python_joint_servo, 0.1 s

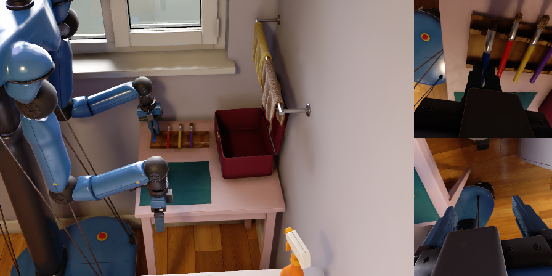R joints 4 -4 119 0 -115 -4, 394 -239 121, 0 0 -100, 0 -100 0, 94. L joints 11 -16 122 2 -97 77, 360 263 75, 15 -1 -99, 99 -4 15, 10. Torso joints 672. Base. Camera 495 -1392 1468, 4 75 -66, 100 -5 0
right.servo_j([0.075, -0.071, 2.086, -0.002, -2.010, -0.076])
right.gripper.move(0.094)
left.servo_j([0.197, -0.282, 2.121, 0.036, -1.691, 1.343])
left.gripper.move(0.010)
torso.move(0.672)
base.move(0.000, 0.000, 0.000)

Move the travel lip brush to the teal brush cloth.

left.servo_j([0.060, -0.277, 2.141, 0.012, -1.715, 1.492])
left.gripper.move(0.000)
